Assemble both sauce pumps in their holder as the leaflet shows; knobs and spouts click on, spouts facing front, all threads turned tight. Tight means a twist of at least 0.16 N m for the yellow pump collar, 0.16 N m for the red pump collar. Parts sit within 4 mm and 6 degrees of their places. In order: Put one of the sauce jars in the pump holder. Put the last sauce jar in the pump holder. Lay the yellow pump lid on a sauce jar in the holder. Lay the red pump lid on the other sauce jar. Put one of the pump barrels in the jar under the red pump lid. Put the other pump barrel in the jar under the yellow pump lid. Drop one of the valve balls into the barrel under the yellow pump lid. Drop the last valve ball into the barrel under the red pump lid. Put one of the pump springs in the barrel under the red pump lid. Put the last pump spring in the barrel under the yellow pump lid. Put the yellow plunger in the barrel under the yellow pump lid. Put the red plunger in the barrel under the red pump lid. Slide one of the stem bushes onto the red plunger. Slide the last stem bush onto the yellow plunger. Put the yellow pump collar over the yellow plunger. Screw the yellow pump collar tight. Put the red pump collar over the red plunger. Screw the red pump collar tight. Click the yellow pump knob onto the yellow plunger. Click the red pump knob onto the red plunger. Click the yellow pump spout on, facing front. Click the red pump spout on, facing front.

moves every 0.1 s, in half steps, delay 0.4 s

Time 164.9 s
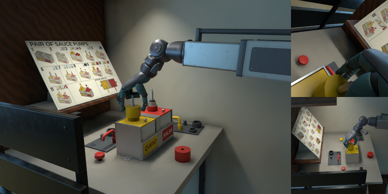C512 R487554449501600501400501497061t515510622i524586623m506586623r491531579l482532570e533505437

R500498502498480500500
R500500502
hold
hold
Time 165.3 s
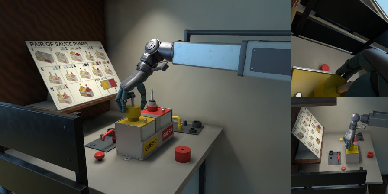C512 R486554449500600501412500452061t515510622i524586623m506586623r491531579l482532570e528505448

Rt500502500m500498500
R498500500500502500500t500505500i500497500m500495500
Rm500495500
R500500502500504500500t500501500i500497500m500495500
Rt500498500i500497500m500495500
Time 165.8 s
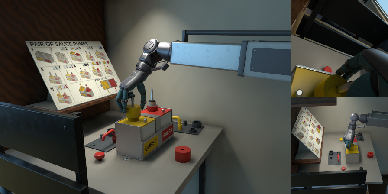C512 R486554449500600500415500448061t515510622i524586623m506586623r491531579l482532570e527505450

R500500500500506500500m500494500
R498500500500512500500i500497500m500494500
R498500500500522500500m500499500
R500500502500544500500i500498500
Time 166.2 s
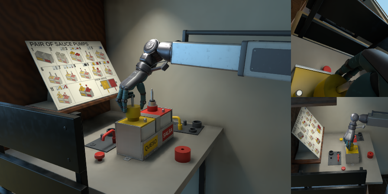C512 R486554449499600500414499450053t515512622i524582623m506579623r491531579l482532570e527505450

R500500502500566500500i500497500
R500500500500584500500
R500500500500596500500i500496500
R500500502502604502500i500494500
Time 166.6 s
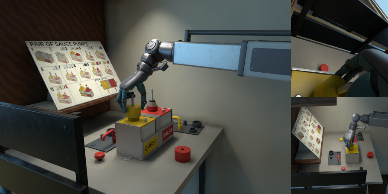C512 R486554449500600500408500462053t515510622i524579623m506576623r491531579l482532570e528505447

R500498502502604502500t500503500i500497500m500498500
R500498502502602502500t500511498i499494499m500494498r500500497l500500499
R498498502502604500500t501519497i499491499m500491498r500499496l501499497
R498498502502604500500t501522496i498488498m500489497r500499496l502499496
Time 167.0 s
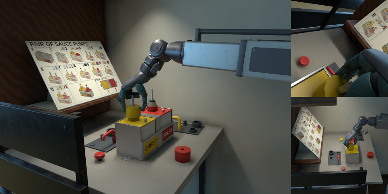C512 R486554449501600499404501527052t515510622i524577623m506577623r491531579l482532570e533505433

R500498502502604500500i498488498r500499496l502499496
R500498502500604500500t502522495i498485497m500486496r500499496l502500496
R500498502500604500500i498486498r500499496l501499496
R498498500500604500500t503523495r500499496l501499496
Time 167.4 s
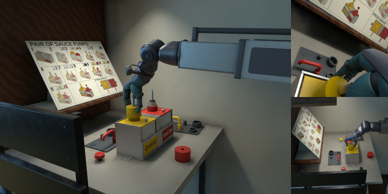C512 R487554450500600499459501591046t515514622i524574623m506575623r491531576l483531567e523505414

R500498500500602498500r500499496l500499496
R500498500500592498500r500499496
R500498500500578498500r500499496
R498498500498556498500t503523495r500499496l500501499
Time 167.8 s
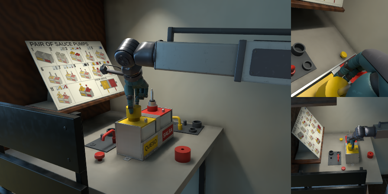C512 R487554450498600500535501594045t514514622i524574623m507575623r491529572l484530562e504505412

R498500500498536498500
R500500500498518498500r500500496l500501499
R500498498
hold
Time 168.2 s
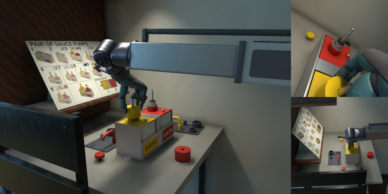C512 R487554450499600501581500559045t515514622i524574623m507575623r492528568l483530558e490505419

R498498500500500500500
Rt501517497i499490499m499490498
R500500500500502500500t501506499i500497499m500497499r500500499
R500500500500504500500t500499500i500501500m501500500r500500501
